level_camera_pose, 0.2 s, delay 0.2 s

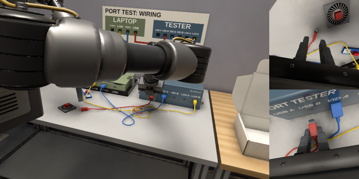R 107 429 843, 13 88 46, 96 0 -28, 16. L -214 399 758, 9 99 4, -36 0 93, 26. Base. Camera 476, 2 42 91, 100 -6 0
R527607461513588546596500472016 L446600439509599504464500593026 B500500500

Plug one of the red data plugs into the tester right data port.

R529607464513587547596500472000
